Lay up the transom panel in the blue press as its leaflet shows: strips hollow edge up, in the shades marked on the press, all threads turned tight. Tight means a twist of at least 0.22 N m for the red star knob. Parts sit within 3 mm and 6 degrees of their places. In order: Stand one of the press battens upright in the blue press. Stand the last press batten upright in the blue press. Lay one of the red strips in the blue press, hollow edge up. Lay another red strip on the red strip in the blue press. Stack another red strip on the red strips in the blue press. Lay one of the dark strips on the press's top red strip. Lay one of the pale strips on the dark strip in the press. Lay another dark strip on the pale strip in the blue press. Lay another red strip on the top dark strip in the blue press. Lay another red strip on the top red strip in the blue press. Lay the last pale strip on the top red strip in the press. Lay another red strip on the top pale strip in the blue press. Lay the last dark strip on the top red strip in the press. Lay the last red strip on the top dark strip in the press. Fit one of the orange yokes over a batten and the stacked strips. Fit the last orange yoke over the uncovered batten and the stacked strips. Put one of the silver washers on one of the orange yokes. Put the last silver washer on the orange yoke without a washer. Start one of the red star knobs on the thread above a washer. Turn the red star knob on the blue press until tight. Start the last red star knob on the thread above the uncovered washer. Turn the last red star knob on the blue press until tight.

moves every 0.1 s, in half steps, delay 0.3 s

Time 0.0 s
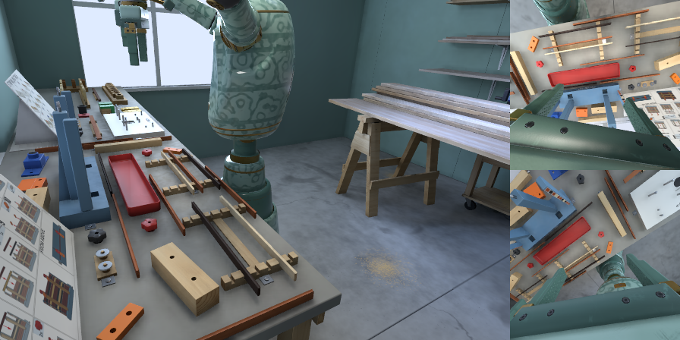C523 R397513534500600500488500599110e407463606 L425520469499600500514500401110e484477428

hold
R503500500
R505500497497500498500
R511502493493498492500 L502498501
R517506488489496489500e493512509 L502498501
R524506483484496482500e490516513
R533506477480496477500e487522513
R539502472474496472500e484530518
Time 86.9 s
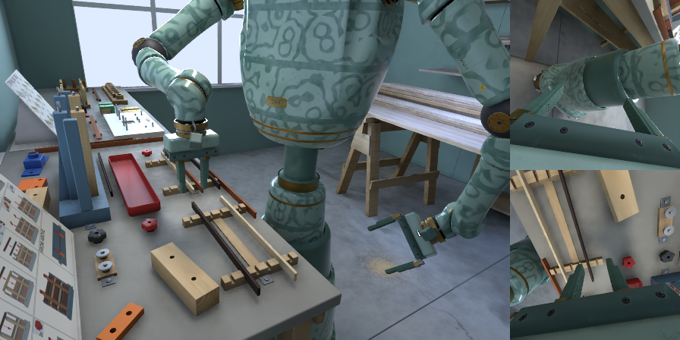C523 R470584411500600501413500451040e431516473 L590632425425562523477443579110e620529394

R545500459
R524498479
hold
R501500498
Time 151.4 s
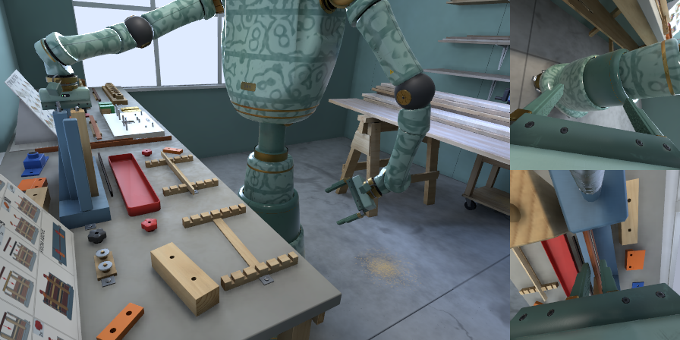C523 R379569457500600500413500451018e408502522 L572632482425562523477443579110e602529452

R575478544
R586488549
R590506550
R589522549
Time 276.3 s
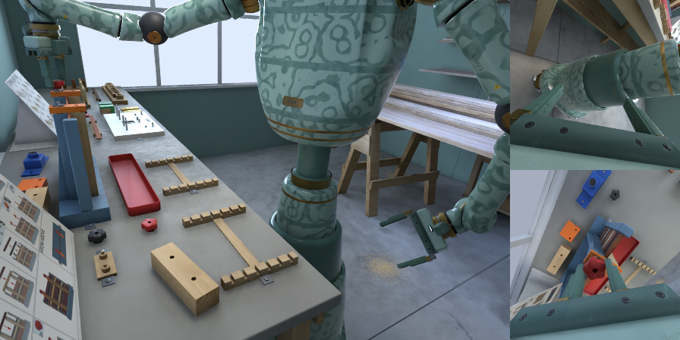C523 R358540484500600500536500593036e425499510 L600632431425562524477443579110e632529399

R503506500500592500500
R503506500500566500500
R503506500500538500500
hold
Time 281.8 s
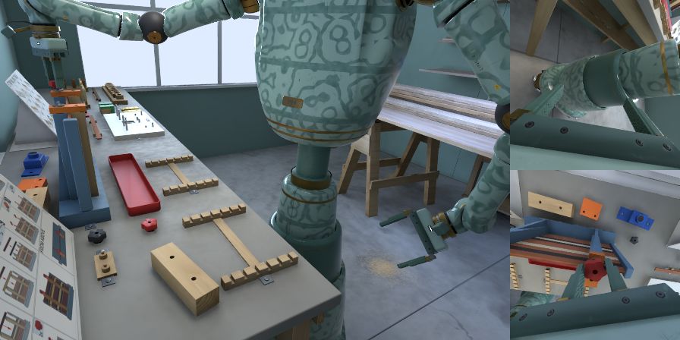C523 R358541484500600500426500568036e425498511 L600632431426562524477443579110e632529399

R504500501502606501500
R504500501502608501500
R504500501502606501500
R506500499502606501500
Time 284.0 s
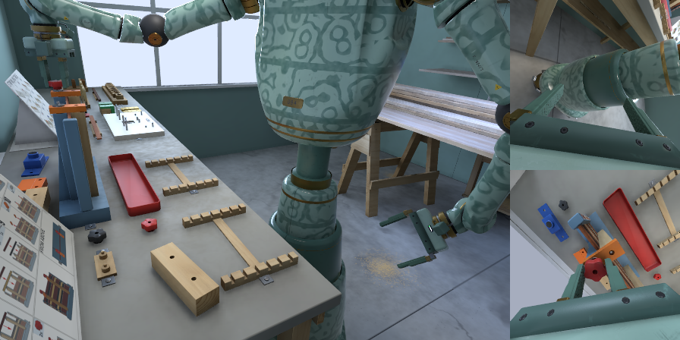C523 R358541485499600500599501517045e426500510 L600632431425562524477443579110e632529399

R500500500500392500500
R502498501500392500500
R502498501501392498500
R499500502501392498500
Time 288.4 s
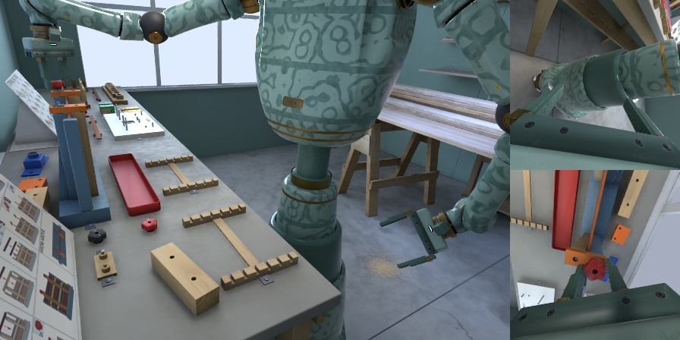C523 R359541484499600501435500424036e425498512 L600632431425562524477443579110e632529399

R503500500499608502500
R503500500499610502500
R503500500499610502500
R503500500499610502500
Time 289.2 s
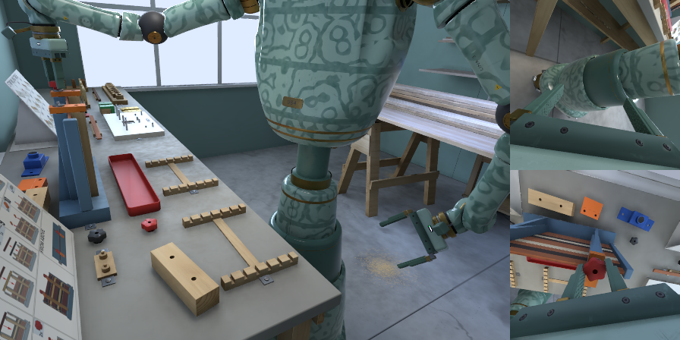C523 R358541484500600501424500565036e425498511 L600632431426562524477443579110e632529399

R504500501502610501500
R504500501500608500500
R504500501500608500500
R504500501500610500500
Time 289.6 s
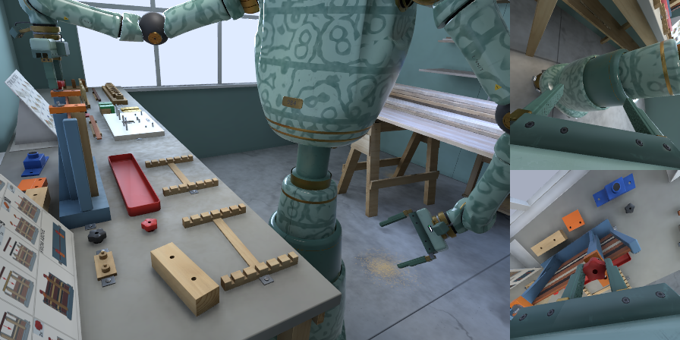C523 R358541484500600500493500600036e425499511 L600632431426562524477443579110e632529399

R503500500500608500500
R503500500500608500500
R503500500500606500500e503508492
R503500500500588500500
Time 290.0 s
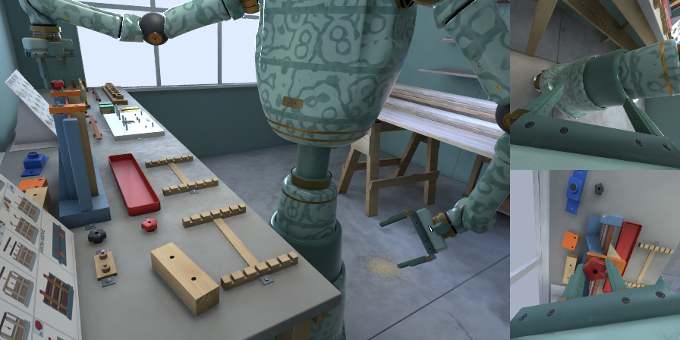C523 R358541485500600500566500575036e425499511 L600632431426562524477443579110e632529399

R503500500500564500500
R503500500500534500500
hold
R503500500500502500500
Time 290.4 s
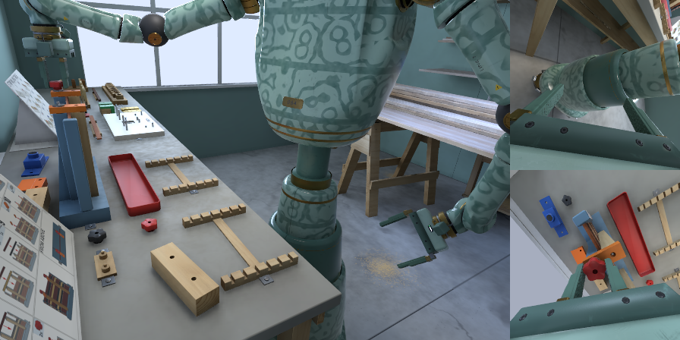C523 R358541485499600500599500516036e425500509 L600632431425562524477443579110e632529399

hold
hold
R503500500500456500513
R503500500500412500500
R503500500500392500500
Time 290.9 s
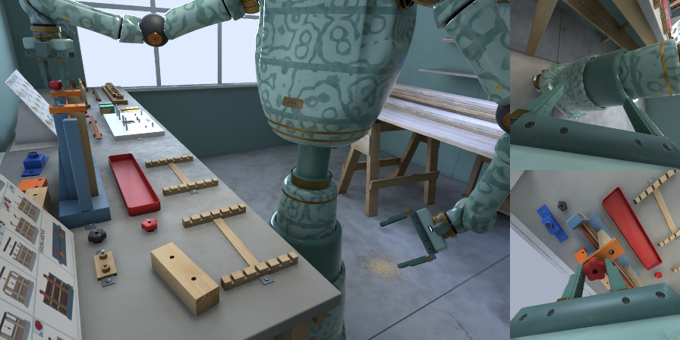C523 R358541485499600500600500506036e425500509 L600632431425562524477443579110e632529399

R502500501500390500500
R500500500500392500500
R500500500500392500500
R500498500501392498500
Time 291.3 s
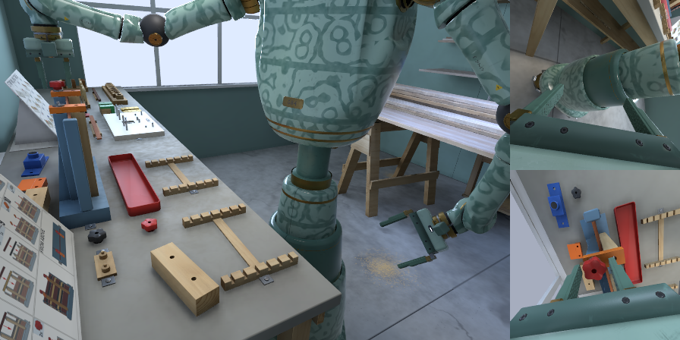C523 R359541484499600500584500554049e425500510 L601632431425562524477443579110e632529399

R502498501503392500500
R500500500500390500500
R499500502500392500500
R499500502500392500500
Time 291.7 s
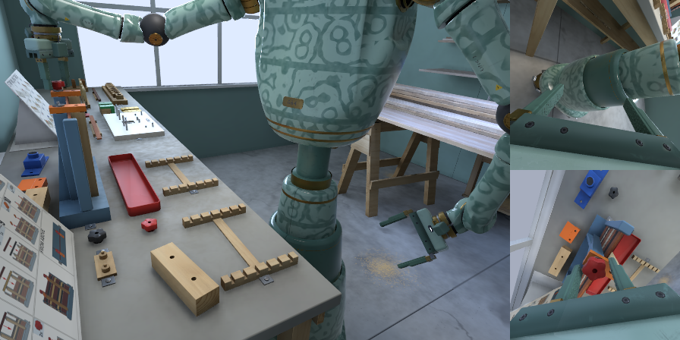C523 R359541484500600500521500598049e425499510 L600632431425562524477443579110e632529399

R500498500500392500500
R501500498500392500500
R501500498500394500500
R502500501500394500500
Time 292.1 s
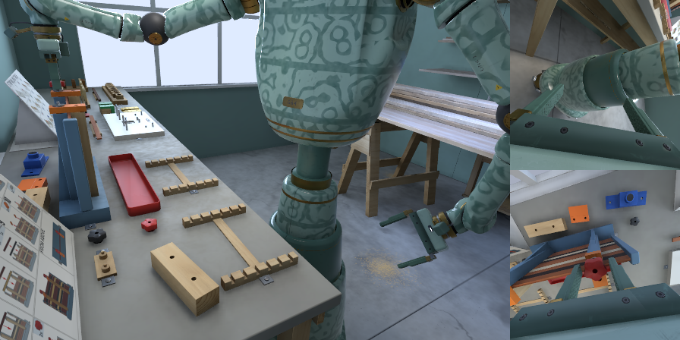C523 R359541485499600500445499584049e425499511 L600632431425562524477443579110e632529399

R500498503502392501500
R500498500502392501500
R500500500501392498500
R500500500501390498500
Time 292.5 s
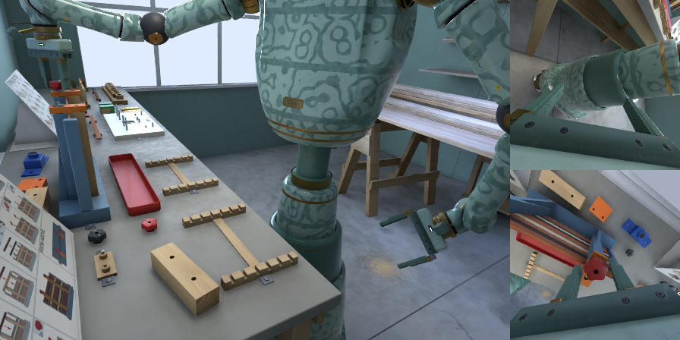C523 R359541484500600500402500520049e425499512 L600632431425562524477443579110e632529399

R500500500500392500500
R500498500500392500500
R500498500500394500500
R500498500500392500500
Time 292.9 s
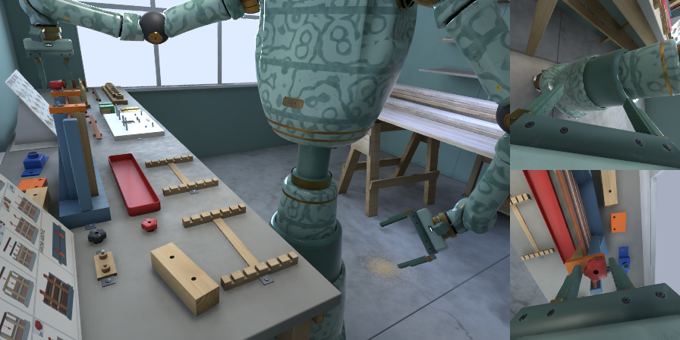C523 R359541484500600501417500444049e425498511 L600632431425562524477443579110e632529399

R500498500500392500500
R500500500500392500500
R500500500500392500500
R500500500500392500500
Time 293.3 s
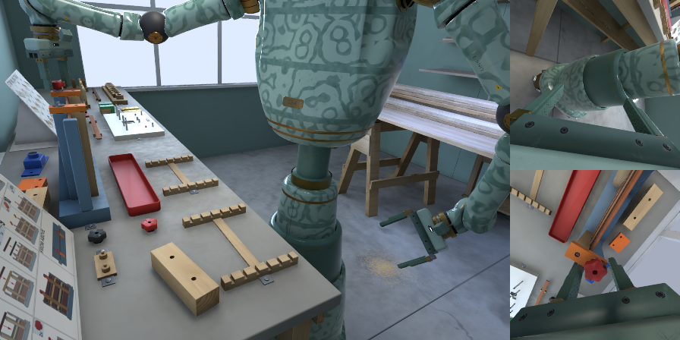C523 R359541484500600501481501402049e425498512 L600632431425562524477443579110e632529399

R500498500500394500500
R502498501500414500500
R502500501500438500500
R500500500500468500500
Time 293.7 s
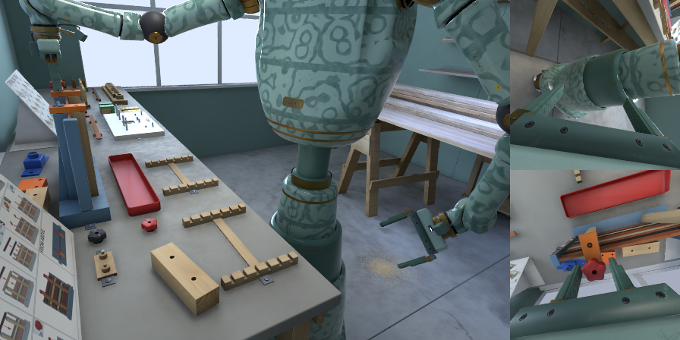C523 R359541484500600501557501418049e425498512 L600632431425562524477443579110e632529399

R500500500500488500500
hold
hold
R500500500500502500460
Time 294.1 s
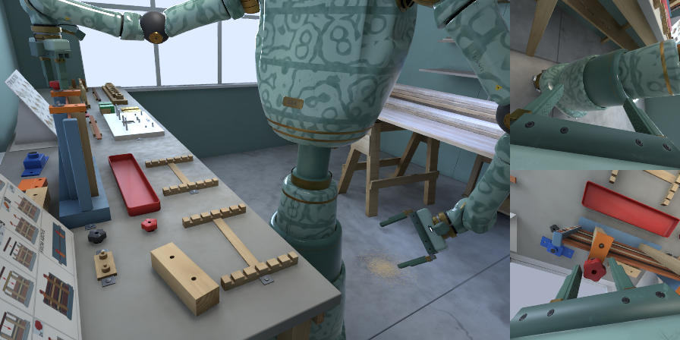C523 R359541484499600501588501453049e425498513 L600632431425562524477443579110e632529399

R500500500500510500460
R501500498498546499463
R503500500498584499500
R501500498500604500500
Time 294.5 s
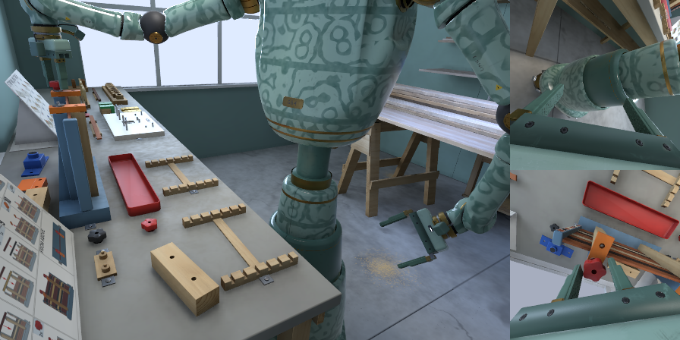C523 R358541485499600501589501454036e425498513 L600632431425562524477443579110e632529399

R501500498498608499500
R501500498497608500500
R501500498499608502500
R501500498499608502500
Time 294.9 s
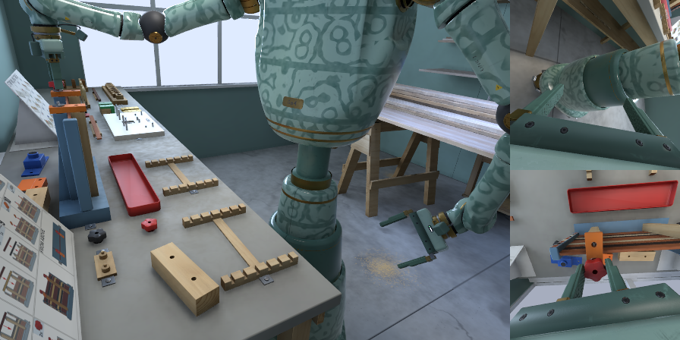C523 R359541485499600501555501416036e425498512 L600632431425562524477443579110e632529399

R501500498499610502500
R503500500499608502500
R502500501499608502500
R502500501499606502500e504506495
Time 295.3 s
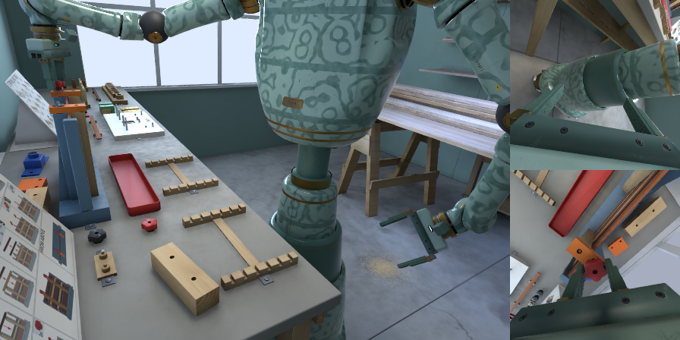C523 R359541484500600501479501402036e425498512 L600632431425562524477443579110e632529399

R502500501499608502500
R502500501499610502500
R502500501499608502500
R503500500499608502500
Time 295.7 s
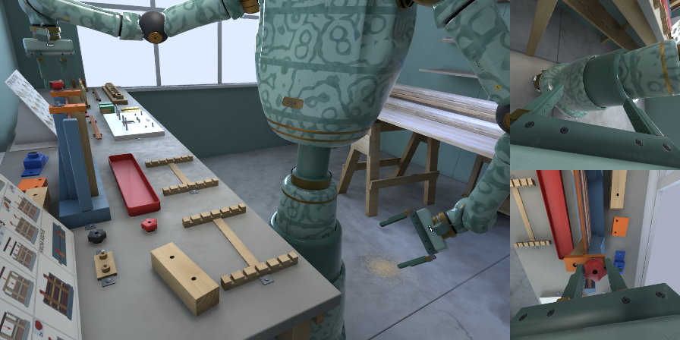C523 R359541484500600501416500446036e425498511 L600632431425562523477443579110e632529399

R503500500499608502500
R503500500500608503500
R504500501500608503500
R504500501500608503500
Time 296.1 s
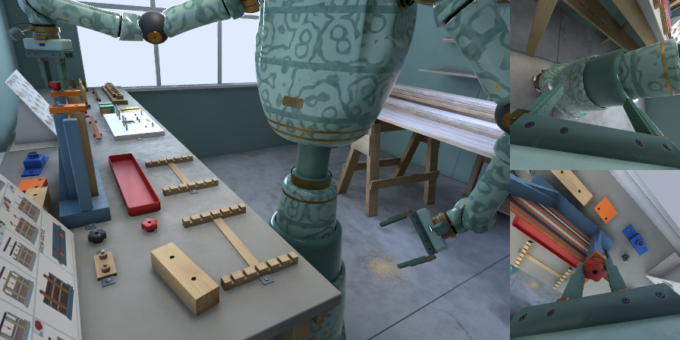C523 R358541484500600501402500522036e425498510 L600632431426562524477443579110e632529399

R504500501500608503500
R504500501500608503500
R504500501502608501500
R504500501502608501500
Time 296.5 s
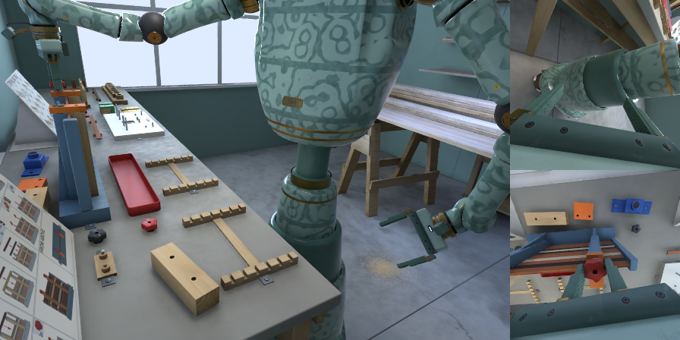C523 R358541484500600500447500585036e425499510 L600632431426562524477443579110e632529399

R504500501502608501500
R504500501500608500500
R504500501500606500500
R504500498500608500500
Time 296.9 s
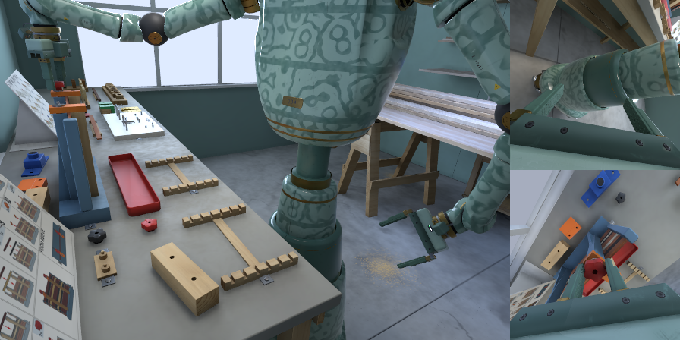C523 R358541484500600500523500597036e425499510 L600632431426562524477443579110e632529399

R504500498500606500500
R504500498500586500500
R504500498500562500500
R503500500500534500500
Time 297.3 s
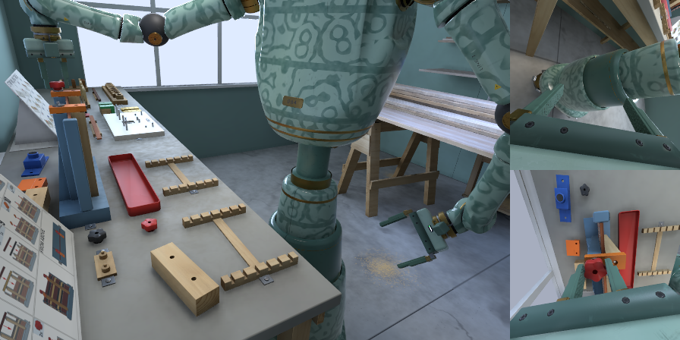C523 R358541485499600500586500552036e426500509 L600632431426562524477443579110e632529399

hold
hold
R500498500500500500500
hold
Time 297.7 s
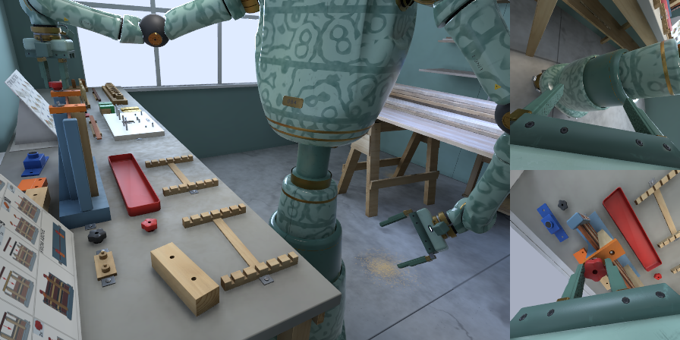C523 R358541485499600500600501507036e426500509 L600632431425562524477443579110e632529399

hold
hold
R503500500500454500513
R504500498500408500500
R503500500501388498500
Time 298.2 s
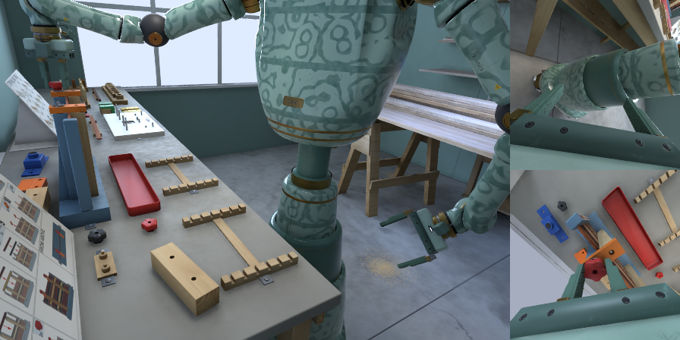C523 R358541485499600500600501505036e426500509 L600632431425562524477443579110e632529399

R500500500501388498500
R500500500500388500500
R500498500500388500500
R502498501500388500500
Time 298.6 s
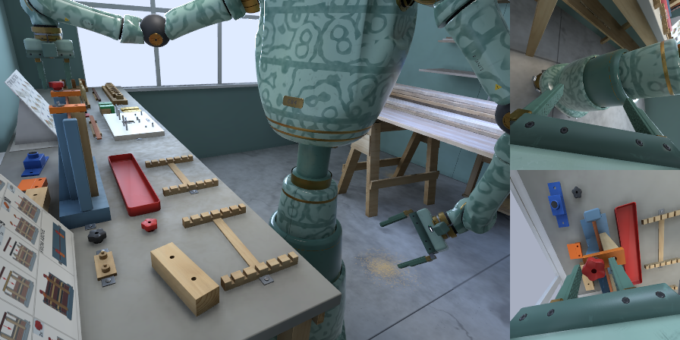C523 R359541484499600500584500555049e426500509 L601632431425562524477443579110e632529399

R500498503500390500500
R499500502500388500500
R500500500501388498500
R501500498503388500500
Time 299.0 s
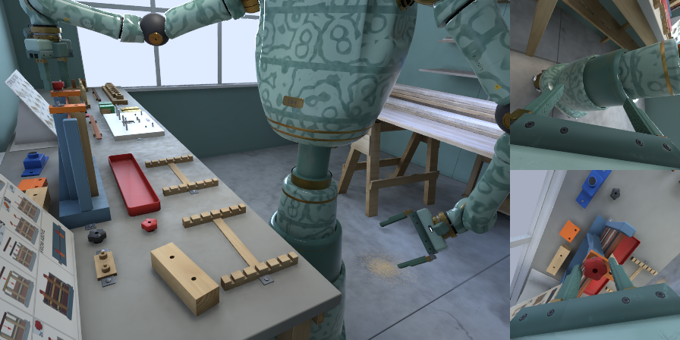C523 R359541484499600500517500599049e425499510 L600632431425562524477443579110e632529399

R500500500502388501500
R500500500500388500500
R502498501500390500500
R500498500500390500500
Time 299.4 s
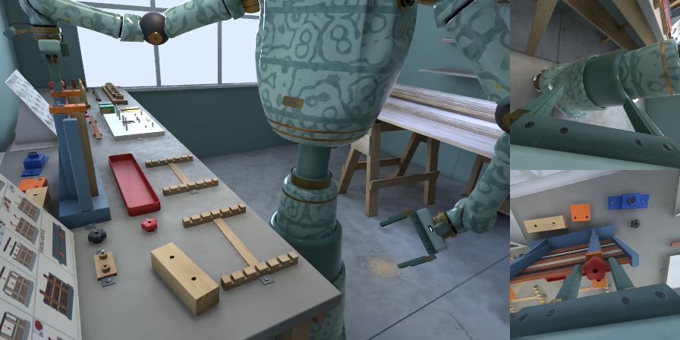C523 R359541484500600501440499580049e425499511 L600632431425562524477443579110e632529399

R500500500501388498500
R500500500501388498500
R500500500500388500500
R500498500500390500500
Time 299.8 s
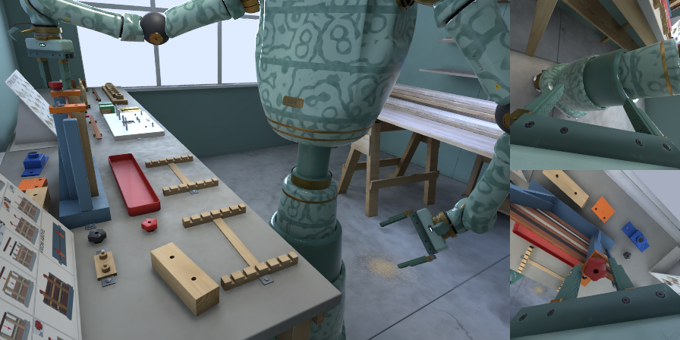C523 R359541484499600500401499510049e425499512 L600632431425562524477443579110e632529399

R502498501500390500500
R500498500500388500500
R499500502500388500500
R500500500500390500500
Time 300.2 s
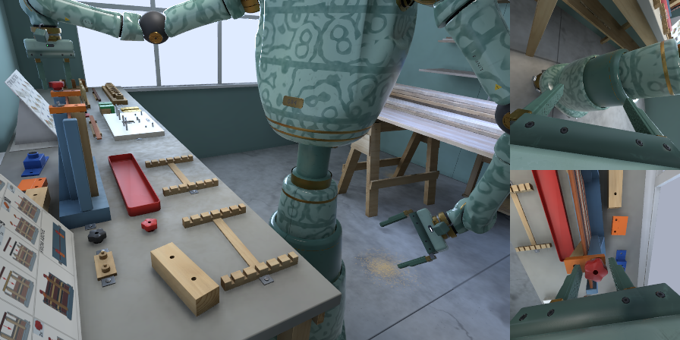C523 R359542484500600501425500434049e425498511 L600632431425562524477443579110e632529399

R500500500500392500500
R500498500500412500500
R500498500500436500500
R500500500500464500500
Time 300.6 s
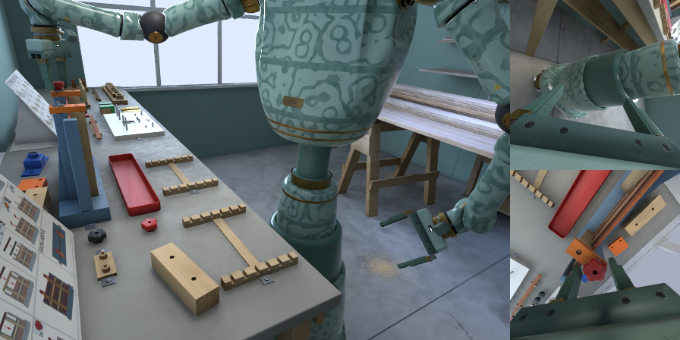C523 R359542484500600501496501400049e425498512 L600632431425562524477443579110e632529399

R502500501
hold
hold
R500500500500502500460
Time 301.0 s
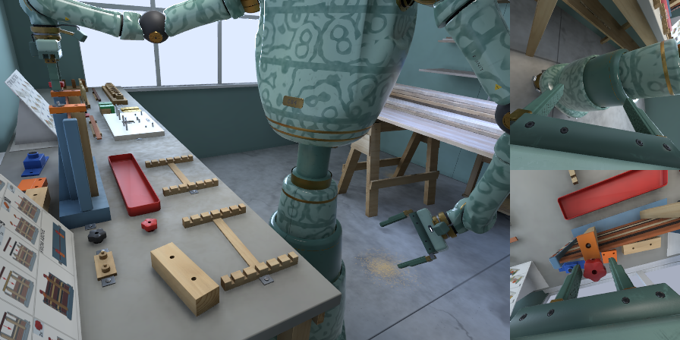C523 R359541484500600501544501410049e425498512 L600632431425562524477443579110e632529399

R500500500500510500460
R501500498500544500463
R501500498499584502500
R500500500499604502500
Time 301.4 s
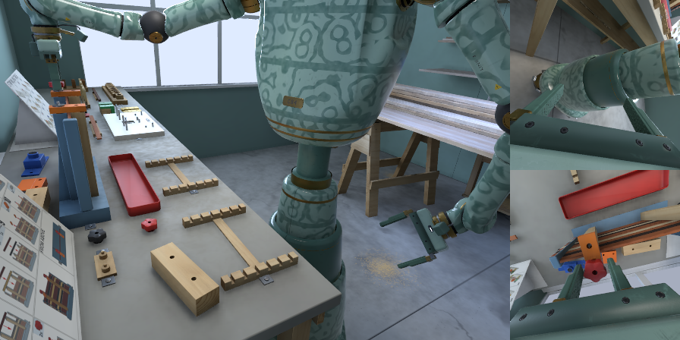C523 R359541485499600501545501410037e425498512 L600632431425562524477443579110e632529399

R500500500500606500500
R500500500500606500500
R500500500500608500500
R500500500499608502500
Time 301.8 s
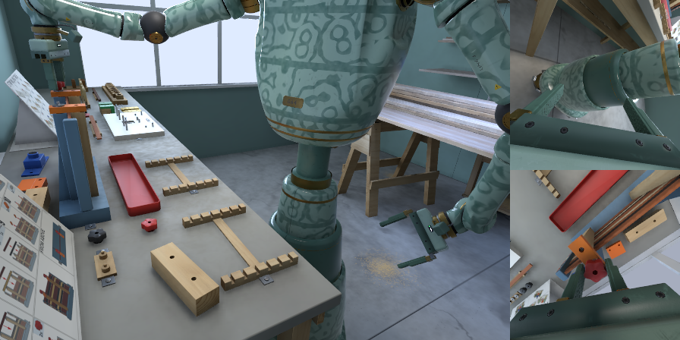C523 R359541484499600501495501400037e425498512 L600632431425562524477443579110e632529399

R502500501499608502500
R502500501499608502500
R502500501499608502500
R502500501499608502500
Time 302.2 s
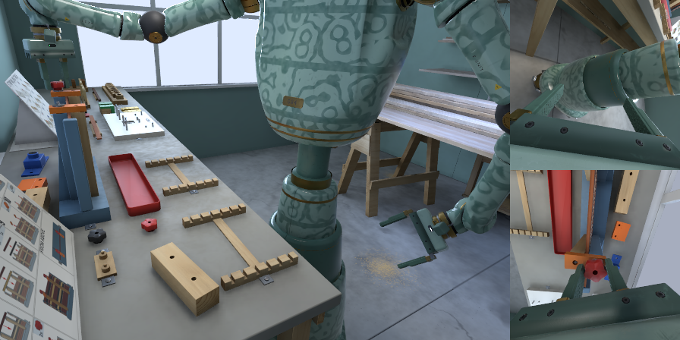C523 R359542484499600501427500432037e425498512 L600632431425562524477443579110e632529399

R503500502499606502500e502508497
R503500502499608502500
R503500502499608502500
R503500502499608502500
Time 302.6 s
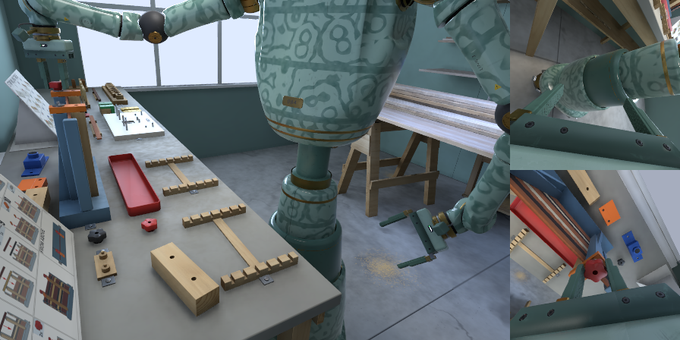C523 R358542484500600501400500505037e425498511 L600632431426562524477443579110e632529399

R505500504500608500500
R506500502500608500500
R506500502500602500500
R504500501500580500500
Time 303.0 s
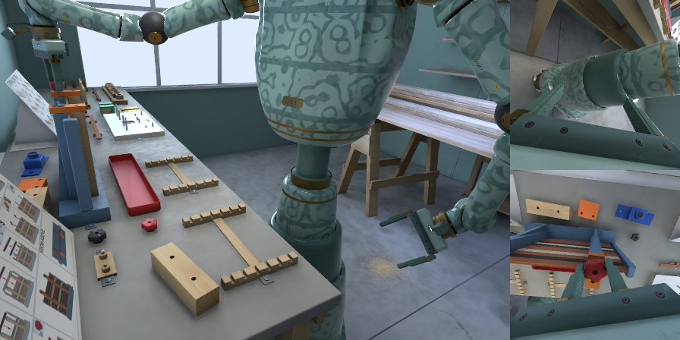C523 R358542484500600500433500574037e425499511 L600632431426562524477443579110e632529399

R504500501500558500500
R504500501500546500500
R504500501500544500500
R504500501500542500500
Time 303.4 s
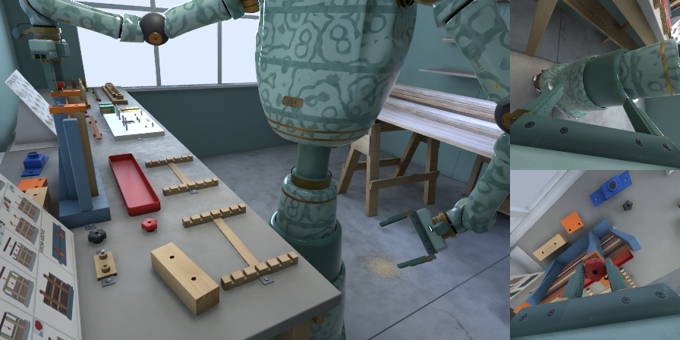C523 R358542484499600500497500600036e425499510 L600632431426562524477443579110e632529399

R504500501500542500500
R504500501500542500500
R506500499500542500500
R506500499500542500500
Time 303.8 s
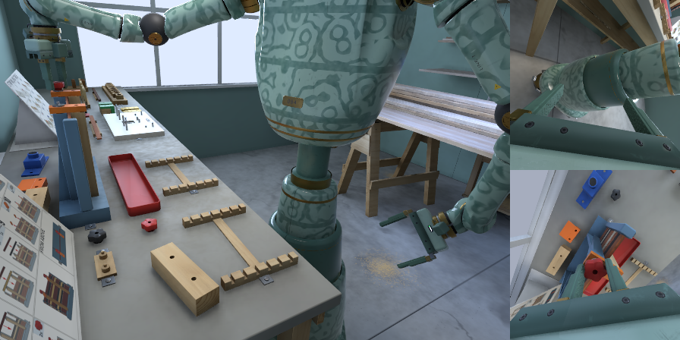C523 R358542484499600500530500596036e425499510 L600632431426562524477443579110e632529399

R504500498500542500500
R504500498500544500500
R504500498500544500500
R504500498500542500500
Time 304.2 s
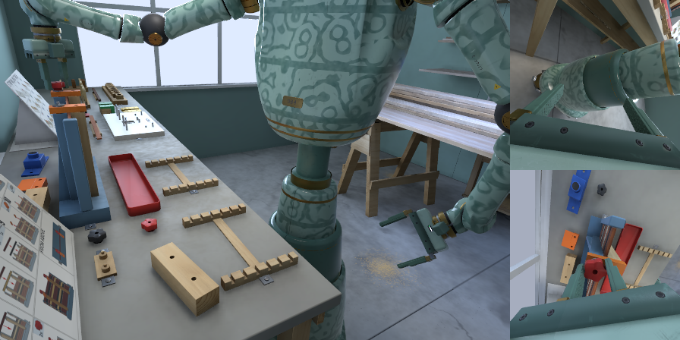C523 R358542485499600500557500582036e426500510 L600632431426562524477443579110e632529399

R504500498500540500500
R504500498500532500500
R503498500500496500500
hold
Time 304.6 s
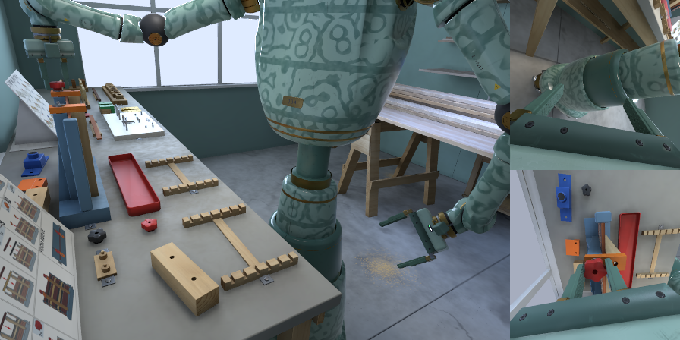C523 R358542485499600501580500560036e426500510 L600632431426562524477443579110e632529399

hold
hold
hold
R503498500500508500500
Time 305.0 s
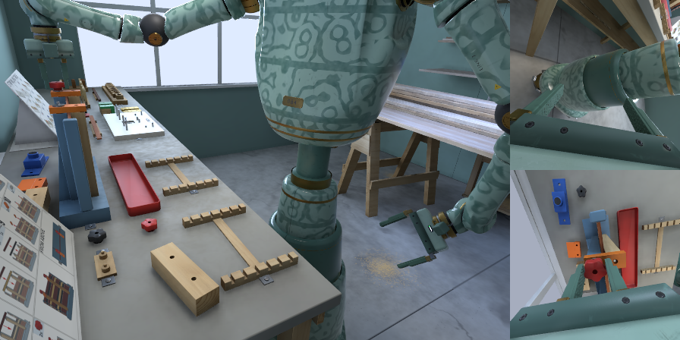C523 R358542484499600501584500555036e426500510 L600632431425562524477443579110e632529399

R503498500500518500500
R503498500500516500500
hold
hold
R502498501500500500500
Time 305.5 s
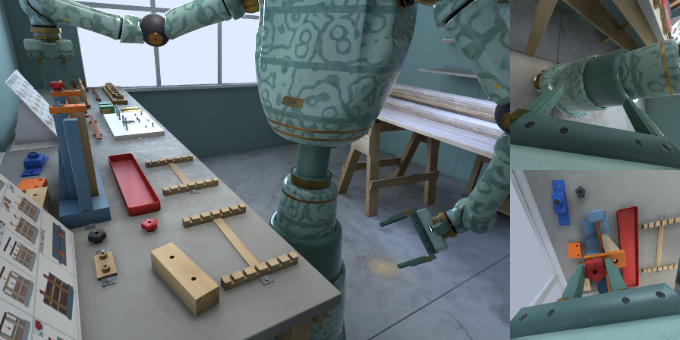C523 R358542484499600501586500550036e426500509 L600632431425562524477443579110e632529399

hold
hold
hold
R503498500500500500515
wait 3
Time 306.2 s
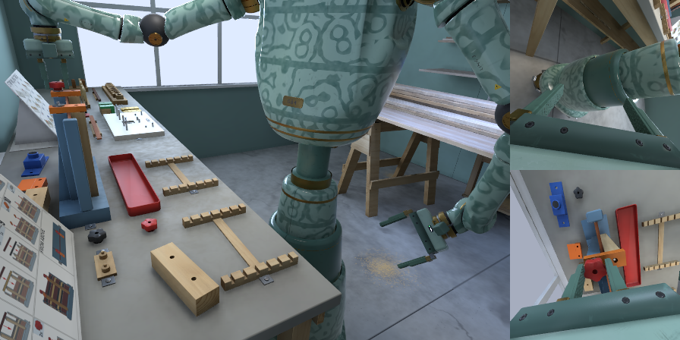C523 R358542484499600501588500548036e426500509 L600632431425562524477443579110e632529399

hold
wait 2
R500494500
R500486500
R500470500
